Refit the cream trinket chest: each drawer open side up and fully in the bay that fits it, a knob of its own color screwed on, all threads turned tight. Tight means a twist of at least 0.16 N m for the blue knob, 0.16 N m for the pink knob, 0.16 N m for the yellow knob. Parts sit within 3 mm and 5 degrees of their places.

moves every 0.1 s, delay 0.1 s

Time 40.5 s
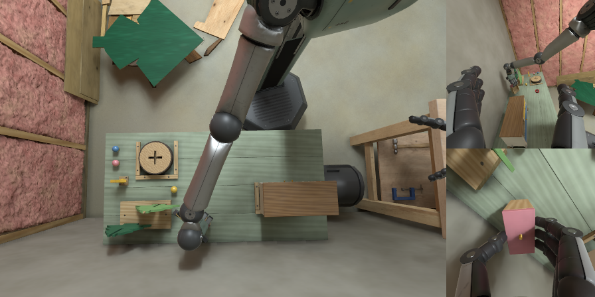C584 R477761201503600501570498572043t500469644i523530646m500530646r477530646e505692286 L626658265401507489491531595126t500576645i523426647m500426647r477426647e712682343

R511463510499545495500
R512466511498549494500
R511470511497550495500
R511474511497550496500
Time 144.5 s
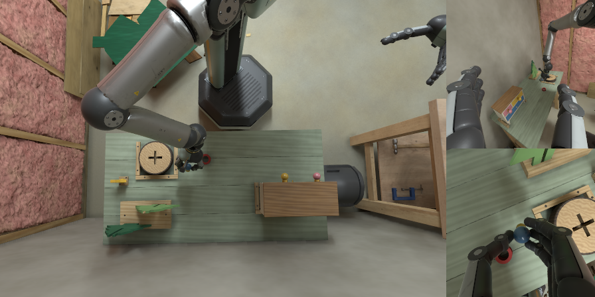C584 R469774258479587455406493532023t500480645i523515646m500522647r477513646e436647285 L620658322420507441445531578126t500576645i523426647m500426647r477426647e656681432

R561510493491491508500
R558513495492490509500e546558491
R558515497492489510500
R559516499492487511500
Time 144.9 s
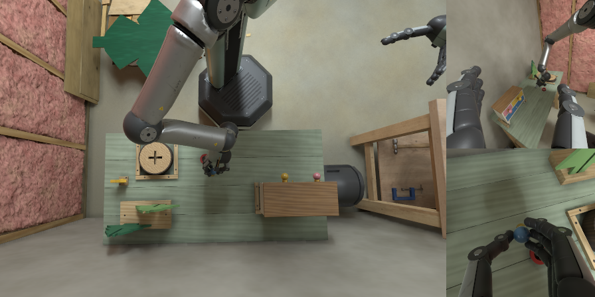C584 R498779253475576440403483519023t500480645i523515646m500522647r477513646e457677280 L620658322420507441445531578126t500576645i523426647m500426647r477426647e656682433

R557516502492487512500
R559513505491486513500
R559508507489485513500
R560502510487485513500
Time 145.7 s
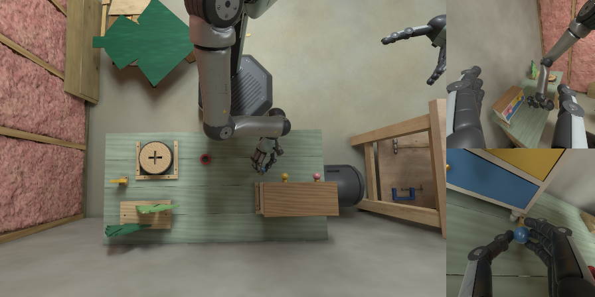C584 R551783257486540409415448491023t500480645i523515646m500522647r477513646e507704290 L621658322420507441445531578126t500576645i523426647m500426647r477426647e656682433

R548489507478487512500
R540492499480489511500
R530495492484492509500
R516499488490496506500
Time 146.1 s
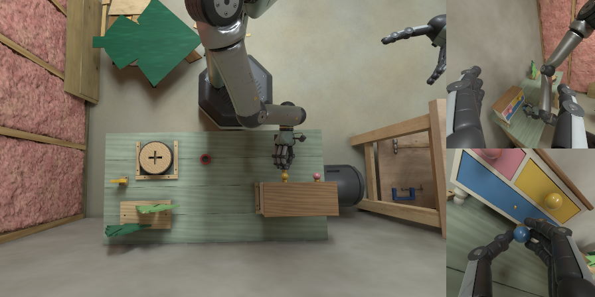C584 R571778258499508400428431495023t500480645i523515646m500522647r477513646e531704302 L621658322420507441445531578126t500576645i523426647m500426647r477426647e656682433

R506500489495499503500
R499500494
R498500498
hold
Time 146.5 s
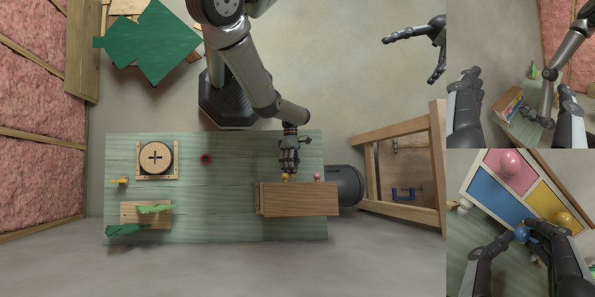C584 R574778255501501400431428499023t500480645i523515646m500522647r477513646e535704306 L621658322420507441445531578126t500576645i523426647m500426647r477426647e656682433

Rt500505499m500489497
hold
hold
R497499500
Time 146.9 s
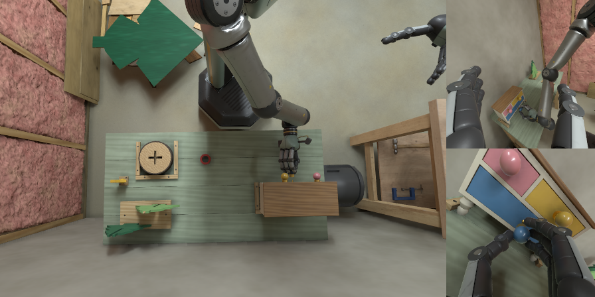C584 R574779255501501400431428498023t500480645i523515646m500521647r477513646e536704306 L621658322420507441445531578126t500576645i523426647m500426647r477426647e656682433

hold
R497499500
hold
hold
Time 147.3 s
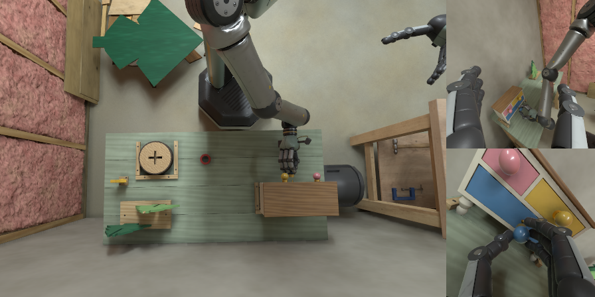C584 R574779254501501400431428498023t500479645i523515646m500521647r477513646e535704305 L621658322420507441445531578126t500576645i523426647m500426647r477426647e656682433

hold
R500496498498499500500
R500493496496498500500
R500494495
R499498495499500500500
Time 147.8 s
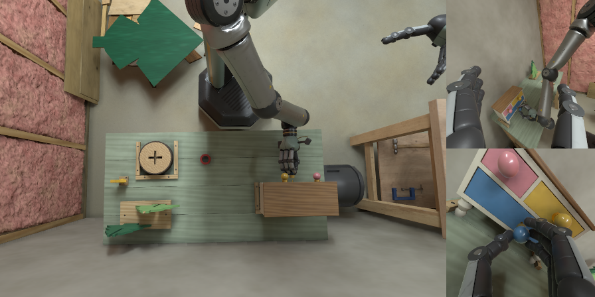C584 R574777253503498400431428500023t500479645i523515646m500521647r477513646e536704305 L621658322420507441445531578126t500576645i523426647m500426647r477426647e656682433

R499499495499500504500
R498499497500500510500
R498499498500500518500
R498499498500500526500
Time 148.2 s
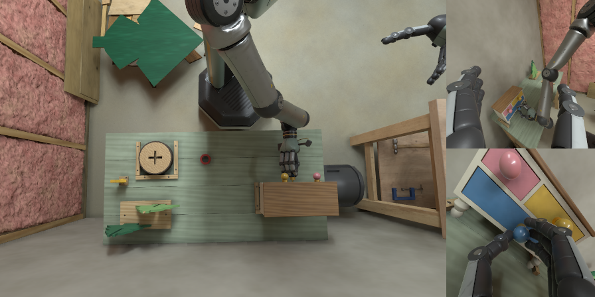C584 R574777251503498400436423500023t500479645i523515646m500521647r477513646e537704306 L621658322420507441445531578126t500576645i523426647m500426647r477426647e656682433

R498499499499501529500e506500507
R498498499499501526500
R498498500500500516500
hold
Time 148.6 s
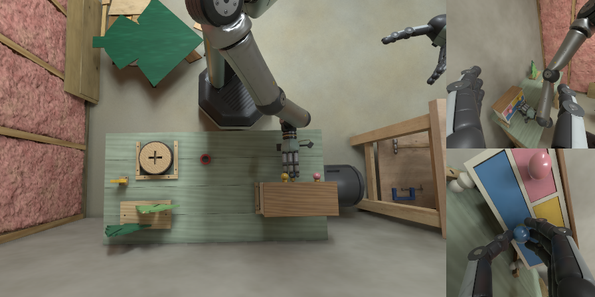C584 R574777250504498400474403501023t500479645i523515646m500521647r477513646e539704308 L621658322420507441445531578126t500576645i523426647m500426647r477426647e656682433

hold
R498499500
R498499500500500496500t500505499m500493498
R499499498502501476500t500502499m500497499
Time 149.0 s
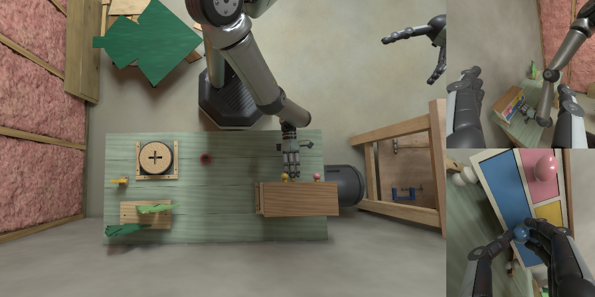C584 R574777250504498400475403501023t500479645i523515646m500521647r477513646e539704308 L621658322420507441445531578126t500576645i523426647m500426647r477426647e656682433

R499499496503502454500t500501500m500499500
R499499497503501444500t500501500m500499500
R499499498501500442500
R498499499501500442500
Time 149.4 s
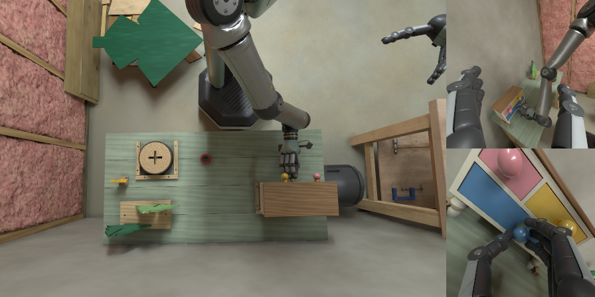C584 R574777249501500400420440499025t500479646i523515646m500522648r477513646e534701301 L621658322420507441445531578126t500576645i523426647m500426647r477426647e656682433

R498498500501499442500
R499498501500499442500
R499498501500500442500
R499498500501499442500t500502499
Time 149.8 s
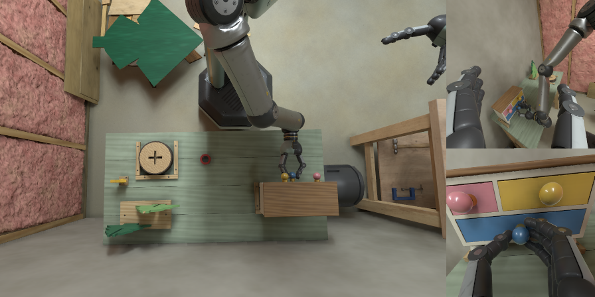C584 R574777249501500400403523499025t500478646i523515646m500521648r477513646e531700296 L621658322420507441445531578126t500576645i523426647m500426647r477426647e656682433

R498499500501499444500t500503499
R498499500501499443500
R498499500501500442500
R498499500501500442500t500503499
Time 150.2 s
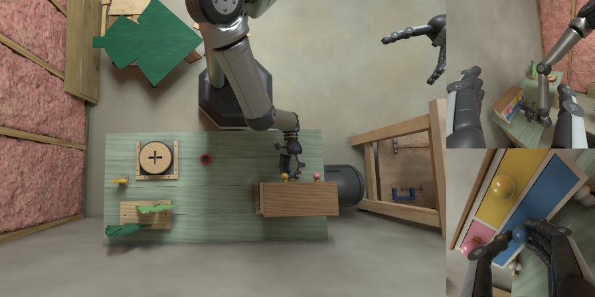C584 R574777249501501400454589500024t500479646i523515646m500521648r477513646e529698294 L621658322420507441445531578126t500576645i523426647m500426647r477426647e656682433

R498499501500499442500t500501499i500502500m500501499r500502500
R497500503500499443500t500497499i500505500m500505499r500505500
R498500506501500451500t500492499i500510500m500508499r500511500
R499500505500500490500t500491499i500510501r500511501
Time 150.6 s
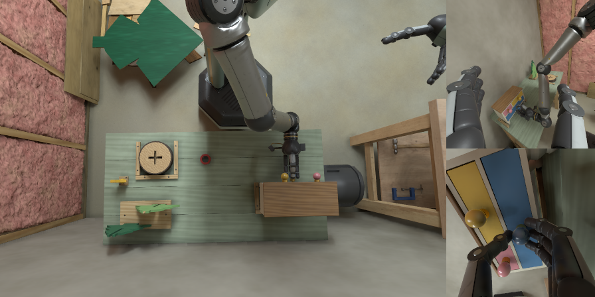C584 R574777249501500400528596500026t500478645i523516646m500522647r477515646e529698294 L621658322420507441445531578126t500576645i523426647m500426647r477426647e656682433

R499499502499500534500m500503500r500509501
R499499500499500554500t500497500
R499499500499500558500t500500501i500502500m500499500
R499499501499501558500t500501500
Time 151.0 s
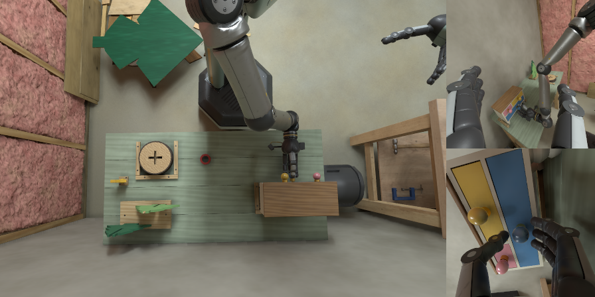C584 R574777250501500400492600500040t500470645i523526647m500528647r477526647e529698294 L621658322420507441445531578126t500576645i523426647m500426647r477426647e656682433

R499499501499501558500t500501500
R500499500500501558500
R500500500500501557500
R499500501499500557500e505504507
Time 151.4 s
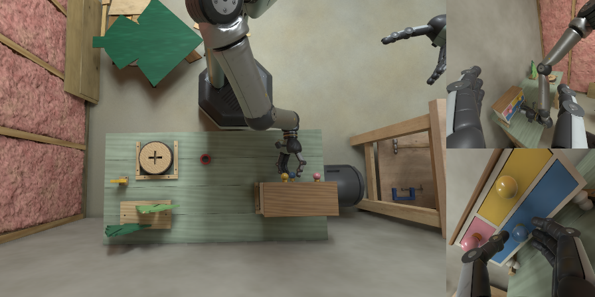C584 R574777250501500400417556499039t500471645i523527646m500528647r477526647e530700296 L621658322420507441445531578126t500576645i523426647m500426647r477426647e656682433

R498500501499500557500t500501500i500499500m500498500r500498500
R498499500499501558500t500505500i500495500m500495500r500495500
R499499500499501556500t500508500i500492500m500491500
R499499500499500557500t500505500i500495500m500495500r500495500
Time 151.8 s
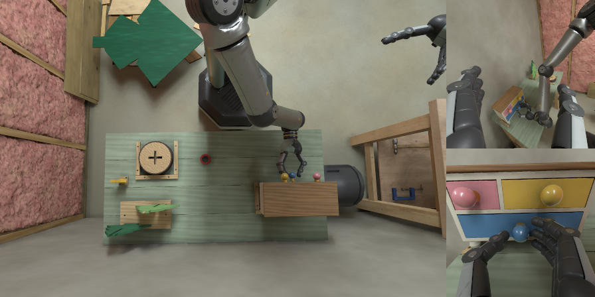C584 R574777251501500400404474499034t500473645i523524646m500525647r477524647e533702300 L621658322420507441445531578126t500576645i523426647m500426647r477426647e656682433

R498500501499500558500t500505500i500495500m500495500r500495500e512504516
R499500501499501557500t500505500i500496500m500500499r500495500
R499499500499501549500t500502500i500499500m500498500r500499500
R499498501500501509500t500504498i500499499m500496498r500499499
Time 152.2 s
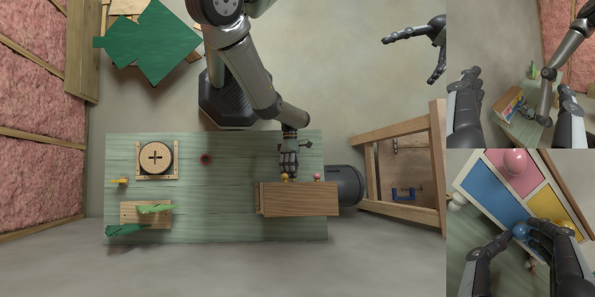C584 R574777250501500400457410499026t500479645i523518646m500522647r477518647e538703307 L621658322420507441445531578126t500576645i523426647m500426647r477426647e656682433

R499498501501500465500t500507497i500498499m500493498r500498499
R499499500501500446500t500508497
R498499500501500441500t500508497i500497499m500492498r500497499
R498498500500499441500
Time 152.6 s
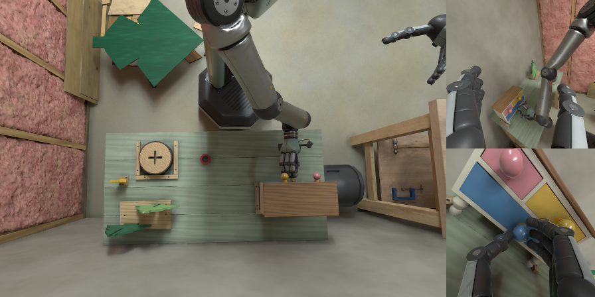C584 R575777251501501400420440499024t500480644i523517646m500522647r477517646e534702301 L621658322420507441445531578126t500576645i523426647m500426647r477426647e656682433

R499498500500499443500t500507498
R499498500501500443500
R498498500501500442500
R498498500500499441500
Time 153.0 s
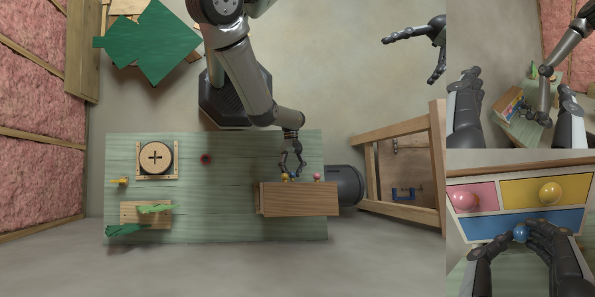C584 R575777251501501400403523500024t500480644i523515645m500522647r477515645e531700296 L621658322420507441445531578126t500576645i523426647m500426647r477426647e656682433

R497498499500499443500
R497499500501499443500
R497499500501500443500t500508498
R497499499501500443500
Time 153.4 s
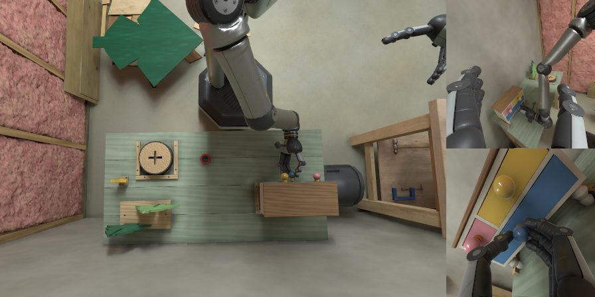C584 R575777251501500400446584500024t500480644i523515645m500521647r477515645e530698294 L621658322420507441445531578126t500576645i523426647m500426647r477426647e656682433

R497500499500499443500t500506498m500494499
R497500500500499442500t500502499m500498499
R497500500501500451500t500499500m500501500
R498501499501500491500i500501500r500501500
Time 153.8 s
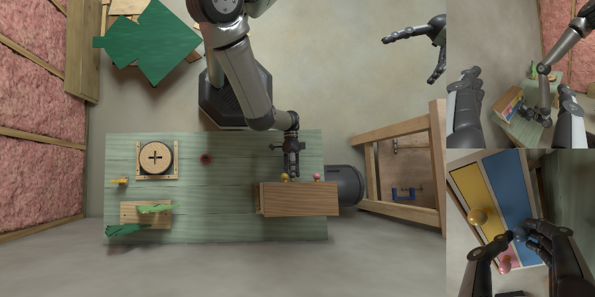C584 R574776251501500400538593500025t500479644i523515645m500522647r477515645e530698294 L621658322420507441445531578126t500576645i523426647m500426647r477426647e656682433

R498501500500500534500t500499500i500502500m500501500r500502500
R499500500499500554500t500499500m500501500
R500499500499500558500t500497500i500504500m500503500r500504500
R500499500499500558500t500494500i500508501m500505500r500508501
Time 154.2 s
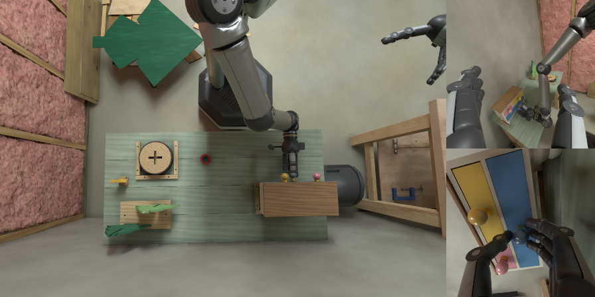C584 R574777250501500400492600500028t500477645i523517645m500523647r477517645e529698294 L621658322420507441445531578126t500576645i523426647m500426647r477426647e656682433

R500500501499501558500t500493500i500508501m500504500r500509501
R500500501499501557500t500495500i500507501m500502500
R499499500500501557500t500498500e503502504
R499499500500501557500r500502501
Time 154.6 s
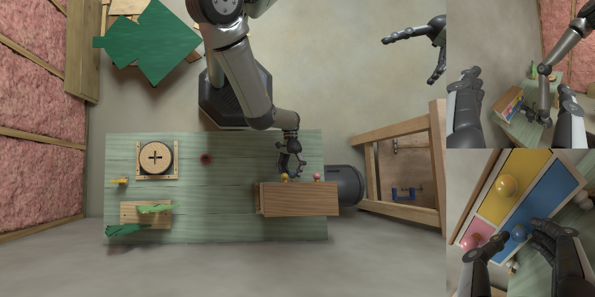C584 R574777250501500400424565499038t500471645i523524646m500527647r477525646e530699296 L621658322420507441445531578126t500576645i523426647m500426647r477426647e656682433

R498499500499500558500i500502501
R499500501499500557500
R499499500499501556500t500501500i500499500m500498500r500498500
R499499501499501557500t500505500i500495500m500494500r500495500
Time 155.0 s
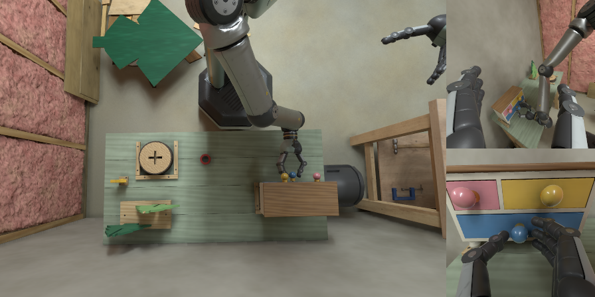C584 R574777250501500400403474499038t500471645i523527647m500527647r477527647e533701300 L621658322420507441445531578126t500576645i523426647m500426647r477426647e656682433

R498500501499500558500t500508500r500494500
R498500501500500557500i500495500m500494500r500495500
R498498500499501552500i500495500m500494500r500494500e513502517
R499498501499501533500t500505500i500495500m500499500
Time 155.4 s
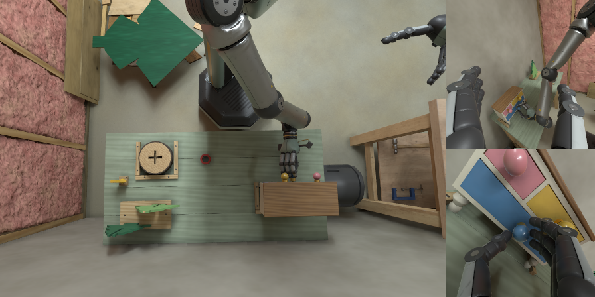C584 R574777250502501400458409499027t500477645i523522647m500522647r477521647e538703308 L621658322420507441445531578126t500576645i523426647m500426647r477426647e656682433

R499499501500501511500t500502500i500499500m500498499r500499500
Rt500505498i500499499m500496498r500499499
Rt500508497i500498499m500493498r500497499
R498499500500499495500
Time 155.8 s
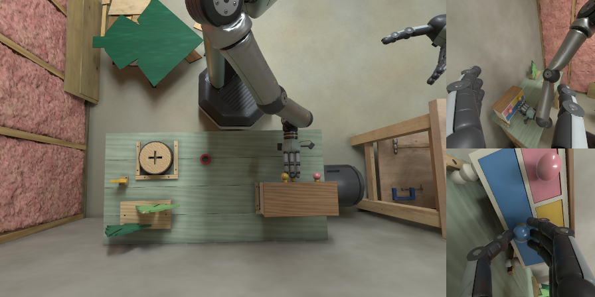C584 R574777250501500400476403500025t500479645i523519646m500522647r477518646e539703309 L621658322420507441445531578126t500576645i523426647m500426647r477426647e656682433

R499499499500499475500t500509497i500497499m500492498r500496499
R500498498501499454500
R500497498501499444500m500491498
R499497498501500441500i500498500
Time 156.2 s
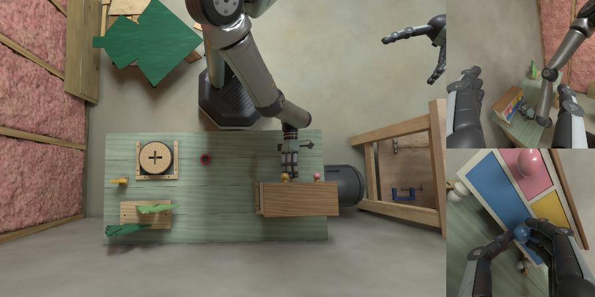C584 R575777250502500400435424499023t500481644i523516645m500522647r477514645e535702303 L621658322420507441445531578126t500576645i523426647m500426647r477426647e656682433

R499498499501500442500i500499500
R499498500501499442500
R498498500501499442500
R498498500501499443500
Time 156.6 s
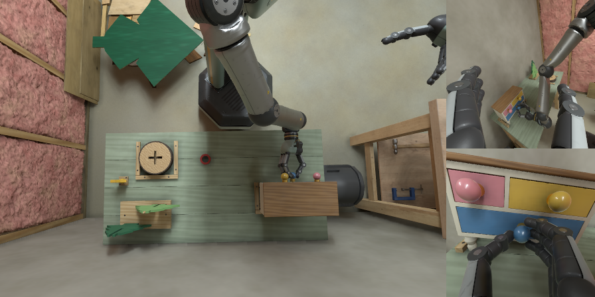C584 R575777250501501400400502499023t500481644i523515645m500522647r477514645e531700297 L621658322420507441445531578126t500576645i523426647m500426647r477426647e656682433

R498499500501500443500
R498499500501500442500
R498499500501499442500
R497499500501499442500
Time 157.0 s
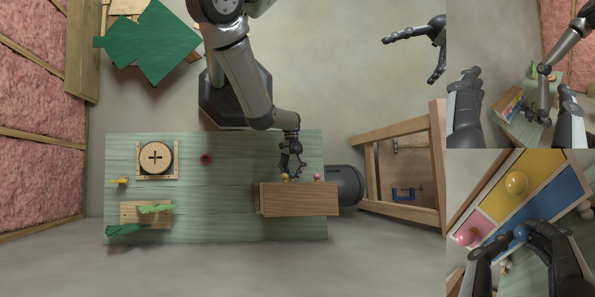C584 R575777250501501400437578500023t500481644i523515645m500522647r477514645e530698294 L621658322420507441445531578126t500576645i523426647m500426647r477426647e656682433

R497499499501500442500
R497500500501500443500t500506498m500493498
R498501502500499443500t500502500m500498500
R498501503500499450500t500499500m500501500
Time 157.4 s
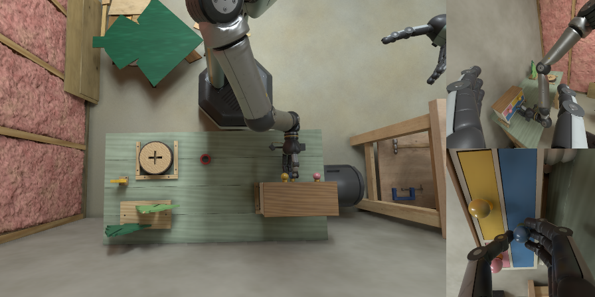C584 R574776250501501400519598501023t500480644i523515645m500522647r477514645e530698294 L621658322420507441445531578126t500576645i523426647m500426647r477426647e656682433

R498501503500500490500i500501500r500501500
R499500502500500534500t500500499i500502500m500501500r500502500
R499500501499500554500t500500499m500502500
R500499501499500558500t500498499i500504500m500504500r500504500
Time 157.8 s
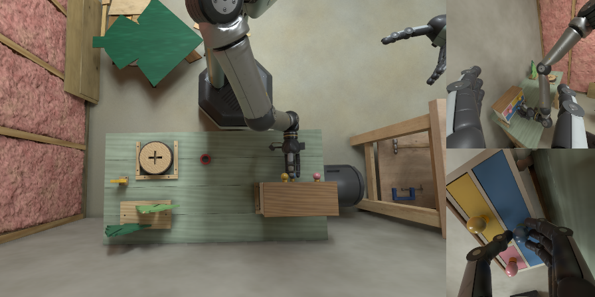C584 R574776250502500400514599501027t500478645i523516645m500523647r477515645e529698294 L621658322420507441445531578126t500576645i523426647m500426647r477426647e656682433

R500500501499500558500t500493500i500508501m500506500r500510501
R500499501499501558500t500493500i500509501m500504499r500510501
R499499501499501557500t500495501m500501499r500508501
R499499500499501558500i500504501e503503504
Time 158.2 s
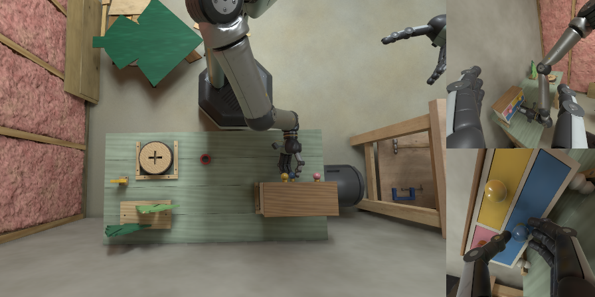C584 R575777251502500400433574499037t500473644i523524646m500528647r477523646e530699295 L621658322420507441445531578126t500576645i523426647m500426647r477426647e656682433

R499500500499500558500
R499500500499500557500t500501500i500499500m500498500r500499500
R499499500499500557500t500505500i500495500m500495500r500495500
R498499501499501556500t500509500m500492500
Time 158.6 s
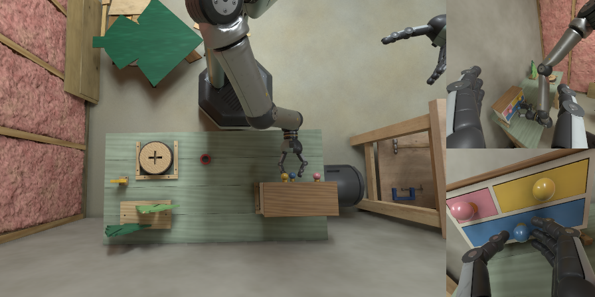C584 R575777250502501400400495498037t500471645i523526647m500527647r477525646e532700298 L621658322420507441445531578126t500576645i523426647m500426647r477426647e656682433

R499499501499501557500t500505500i500495500m500495500r500495500
R499500500499500556500t500505500i500495500m500495500r500495500
R499500501499500556500t500501500i500499500m500499500r500499500
R498499501499500549500t500504499i500499500m500497499r500499500
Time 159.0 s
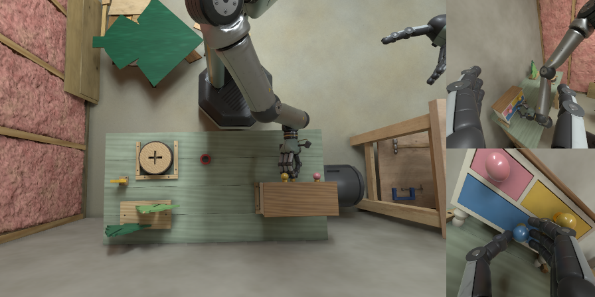C584 R575777250502501400431428498027t500477645i523520647m500522647r477520646e535702303 L621658322420507441445531578126t500576645i523426647m500426647r477426647e656682433

R499499501500500508500t500507497i500498499m500495498r500498499
R499498500500500465500t500509497i500497499m500494498
R499498500501500446500t500506498i500498499
R498498500501500443500t500504499m500495499
